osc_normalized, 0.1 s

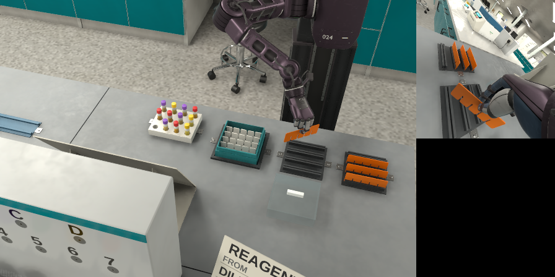R 495 -116 112, 5 2 -100, 86 50 5, 0, tips 12 34 104, 20 44 105, 4 44 105, -8 35 48, -18 34 44. Base. Camera 1581 -300 1158, -69 -8 -72, -11 99 -1

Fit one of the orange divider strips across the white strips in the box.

[-0.006, -0.118, 0.004, 0.001, -0.006, 0.113, 1.00, 0.000, 0.000, 0.000, 0.000, 0.000, 0.000, 0.000, 0.000, 0.000, 0.000, 0.000, 0.000, 0.000, 0.000, 0.000, 0.000, 0.000, 0.000]
